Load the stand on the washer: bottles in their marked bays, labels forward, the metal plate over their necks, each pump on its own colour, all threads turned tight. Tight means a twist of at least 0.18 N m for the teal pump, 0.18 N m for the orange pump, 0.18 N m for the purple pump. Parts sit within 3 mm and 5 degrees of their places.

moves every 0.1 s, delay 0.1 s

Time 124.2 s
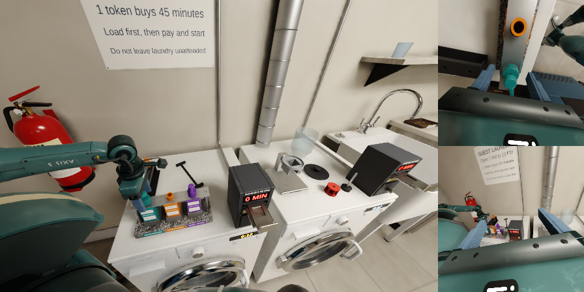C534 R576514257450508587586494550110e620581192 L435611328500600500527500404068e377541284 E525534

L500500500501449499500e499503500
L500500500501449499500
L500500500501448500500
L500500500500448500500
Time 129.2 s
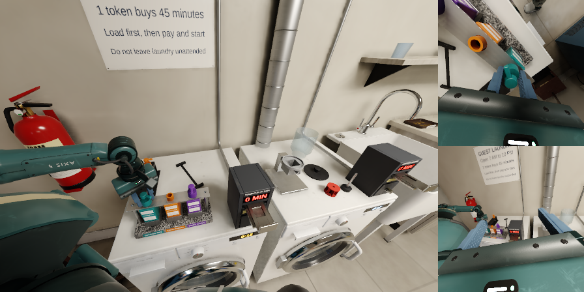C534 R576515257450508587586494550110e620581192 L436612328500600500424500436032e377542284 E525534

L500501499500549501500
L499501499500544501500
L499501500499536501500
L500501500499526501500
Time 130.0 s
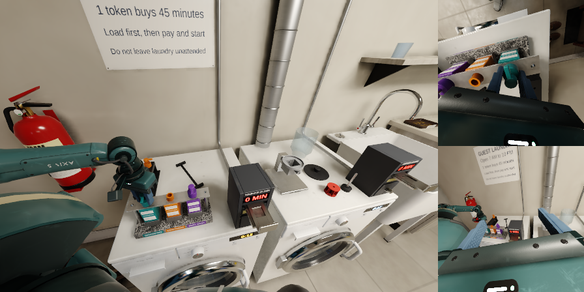C534 R576515257450508587586494550110e620581192 L435612328500600501403500524032e377541283 E525534

hold
hold
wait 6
L500500500500501501512
hold
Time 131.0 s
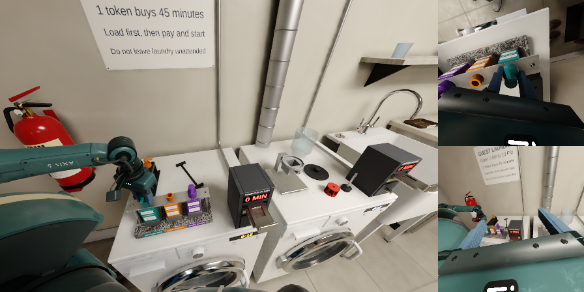C534 R576515257450508587586494550110e620581192 L435612328500600501403500526033e377541283 E525534

hold
hold
hold
hold
L500487500500500500516
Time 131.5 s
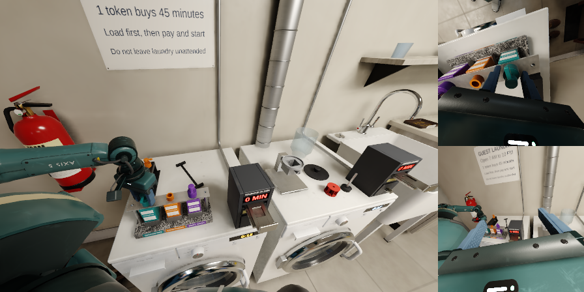C534 R576515257450508587586494550110e620581192 L435612328500600501404499527044e377541284 E525534

L499473502500497500500
L495469511500483500500
L492474521500467500500
L490486528500455499500
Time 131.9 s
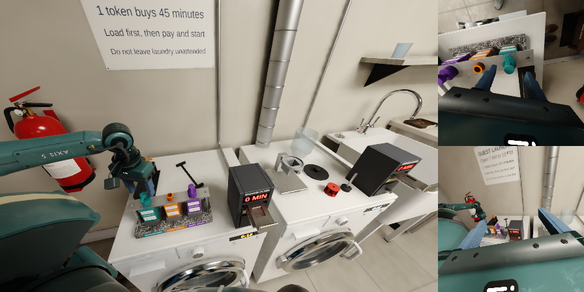C534 R576515257450508587586494550110e620581192 L434603330500600501401499516060e377540283 E525534

L489497530500448499500
L490502529500445500500
L491503525500444500500
L492503522501444500500
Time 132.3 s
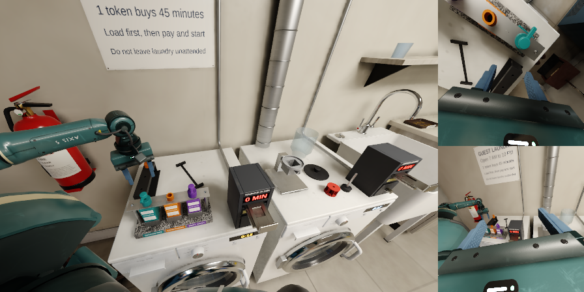C534 R576515257450508587586494550110e620581192 L429599344500600499423500437060e379541288 E525534

L492503521501444500500
L493503520501444500500
L494503518501444501500
L494502517501444501500
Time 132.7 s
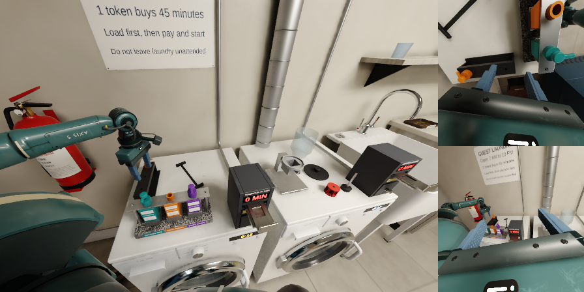C534 R576515257450508587586494550110e620581192 L426601353500600500496500400060e381542293 E525534

L494502517501444500500
L494503516501444500500
L494503516501444500500
Re500501500 L494502516501444500500e505499508
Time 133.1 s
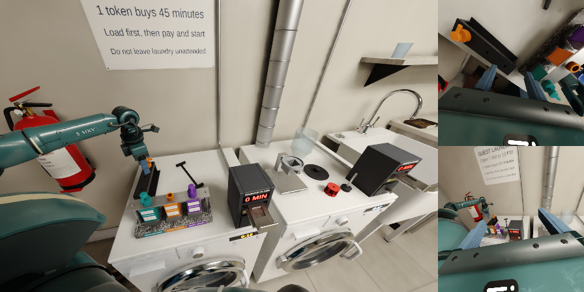C534 R576515257450508587586494550110e620581192 L423602360500600500572500430060e383544297 E525534

L495502516501444500500e505498508
L495502516501444500500e506500509
L494504515500444500500e506501509
L493503517501444500500
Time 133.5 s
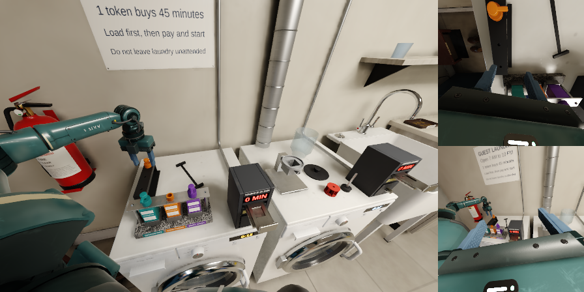C534 R576515257451508587586494550110e619581192 L421603366500600500600500497060e386544300 E525534

L493503517501444500500
L493505517500444500500
L492506518500444500500
L491506520501444501500
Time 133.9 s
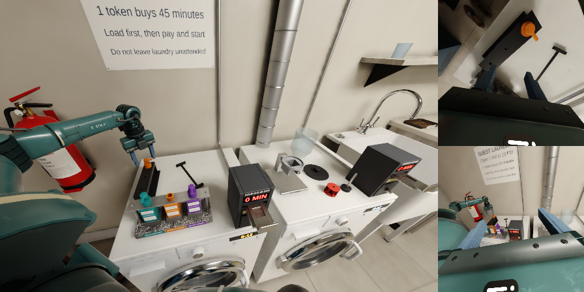C534 R576515257451508587586494550110e619582192 L417605374501600500560500580060e389545305 E525534

L490507521501444501500
L488509522500444500500e513502514
L487511524500445500500e517502518
L486512523500451501500
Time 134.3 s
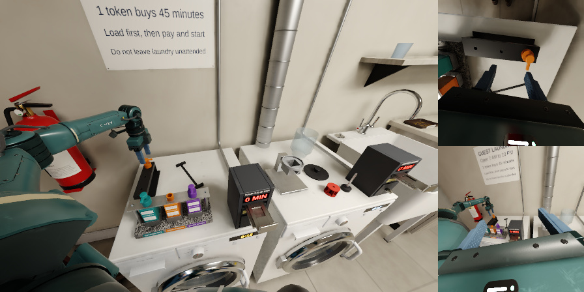C534 R576515257451508587586494550110e619581192 L412608384501600500481501598060e394546311 E525534

L486513520500459501500
L489511514501471500500
L493508509501482500500
L496505505500490500500
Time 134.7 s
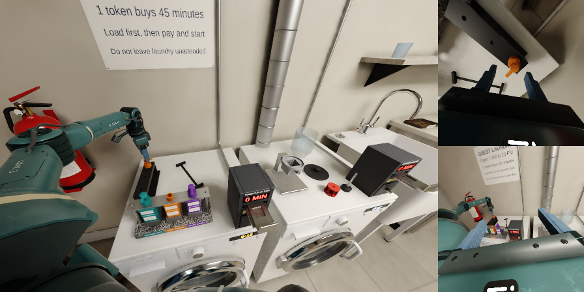C534 R576515257451508587586494550110e620581192 L407613391501600500435501576060e401548317 E525534

L499502502500496500500
hold
hold
hold
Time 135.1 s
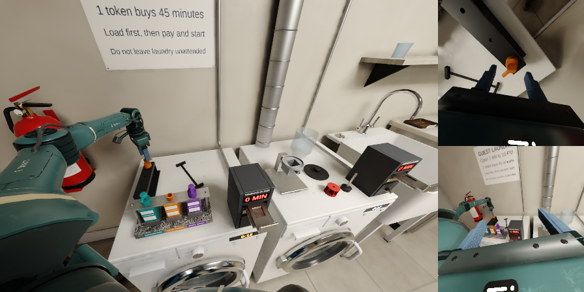C534 R576515257450508587586494550110e620581192 L406614392501600500428501569060e403549318 E525534

hold
hold
L500507500500500500495
L499515500500500500490
L499523499
